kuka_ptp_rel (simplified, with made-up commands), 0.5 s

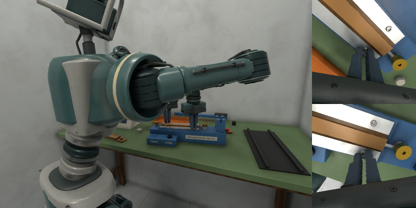R joints 100 40 -109 108 -86 76 11, 434 -158 91, 0 0 -100, 82 -58 0, 8. L joints 116 4 -128 94 -62 56 127, 430 1 91, 0 0 -100, -82 57 0, 8. Torso joints 361. Base. Camera -244 -515 391, 73 64 -23, 65 -76 -6

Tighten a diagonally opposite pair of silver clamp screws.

R: PTP_REL {A1 1.23, A2 -1.04, A3 -1.18, A4 0.51, A5 0.59, A6 -0.78, A7 64.62}
R: GRIP(5.1)
L: PTP_REL {A1 -6.27, A2 3.07, A3 8.13, A4 -1.40, A5 -7.92, A6 7.29, A7 -60.45}
L: GRIP(4.9)
SET_torso({t1 -1.8})
